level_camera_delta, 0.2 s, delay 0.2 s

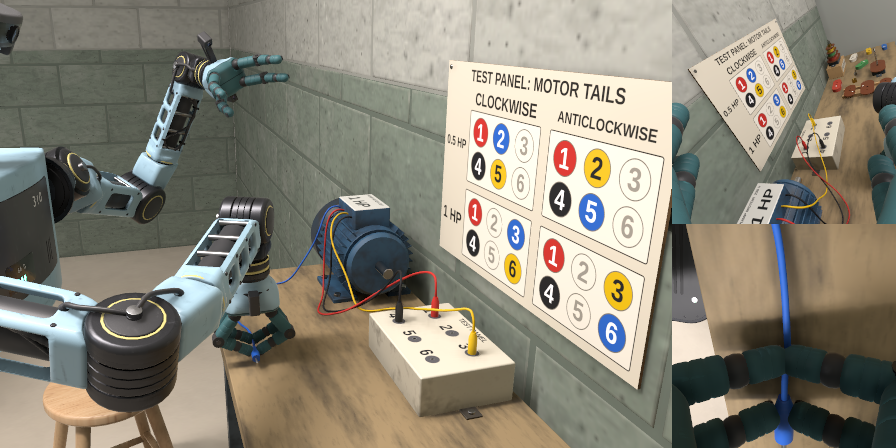R -128 482 848, 0 100 2, 97 -1 24, 0, tips 19 -5 107, 19 6 108, -19 10 107, -19 -10 107. L -153 97 1141, 65 7 -76, -71 42 -57, 112, tips 19 66 131, 19 -66 131, -19 -66 131, -19 66 131. Base. Camera 1308, 0 30 95, 100 0 0

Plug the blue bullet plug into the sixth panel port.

R525439495526513493500t500511490i500483484m500484486r500516486 L499500500500500500500 B500500500
